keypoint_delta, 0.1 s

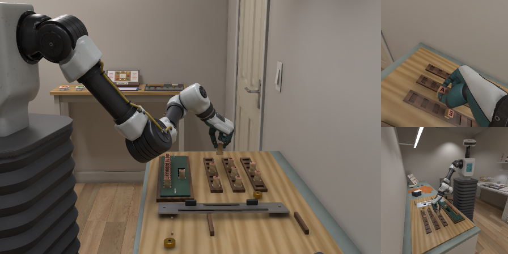R 110 442 1408, -4 96 28, 100 3 5, 5, tips 15 32 124, 16 60 125, 7 44 63, -10 42 56, -22 41 51. Base. Camera 546, 0 26 97, 100 -1 0

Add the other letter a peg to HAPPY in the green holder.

R454500467501501496490502495t501512496i502488496m500501499r500500500l500500500 B500500500
